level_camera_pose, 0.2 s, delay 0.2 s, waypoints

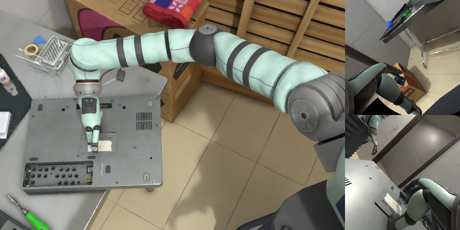R -181 901 365, 1 91 -42, 4 -42 -91, 41, tips 13 3 97, 13 76 99, 5 37 62. L 167 976 49, 1 100 0, 94 0 34, 81, tips 13 10 103, 18 -89 104, 3 -89 105. Camera 949, 0 90 44, 100 0 0
R455725341501591458504458409041t500500500i500500500m500500500 L542744262501600500594500534081t500500500i500500500m500500500

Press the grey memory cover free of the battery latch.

R455725341501591459504459409039t500502500 L542744262500600500594500534081
